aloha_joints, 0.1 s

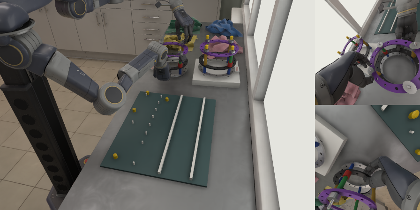R joints -4 54 -63 67 61 -64 153, 495 212 52, 12 94 -31, -3 -31 -95, 0, tips 15 39 123, 23 54 125, 6 53 126, -10 43 56, -22 42 51. L joints 62 87 -86 67 112 -67 -50, 566 350 151, 0 1 -100, -66 75 1, 35, tips 15 -22 124, 24 -72 126, 6 -72 126, -10 -41 63, -21 -39 57. Torso joints 650. Base. Camera 548 -823 641, -9 78 -62, 100 8 -4
[1.085, 1.513, -1.497, 1.167, 1.955, -1.167, -0.865, 0.37, 0.015, -0.022, 0.124, 0.024, -0.072, 0.126, 0.006, -0.072, 0.126, -0.010, -0.041, 0.063, -0.021, -0.039, 0.057, -0.068, 0.939, -1.098, 1.165, 1.063, -1.116, 2.679, 0.00, 0.015, 0.039, 0.123, 0.023, 0.054, 0.125, 0.006, 0.053, 0.126, -0.010, 0.043, 0.056, -0.022, 0.042, 0.051, 0.650, 0.000, 0.000, 0.000]

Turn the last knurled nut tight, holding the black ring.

[1.167, 1.600, -1.630, 1.379, 1.810, -0.898, -0.350, 0.37, 0.015, -0.021, 0.124, 0.024, -0.072, 0.125, 0.006, -0.072, 0.126, -0.010, -0.041, 0.065, -0.021, -0.039, 0.058, -0.069, 0.939, -1.097, 1.161, 1.066, -1.116, 2.676, 0.00, 0.018, 0.065, 0.111, 0.022, 0.045, 0.122, 0.004, 0.028, 0.107, -0.010, 0.043, 0.056, -0.022, 0.042, 0.051, 0.651, 0.000, 0.000, 0.000]
